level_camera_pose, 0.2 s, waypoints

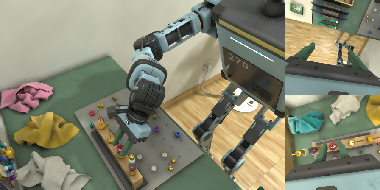R -70 609 366, -43 86 -29, -57 0 82, 35. L 391 391 252, 0 100 0, -57 0 82, 110. Base. Camera 743, 0 72 70, 100 0 0
R482652341457586471443500582035 L598598313500600500443500582110 B500500500

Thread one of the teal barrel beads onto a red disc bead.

R486652344458586471443500582035
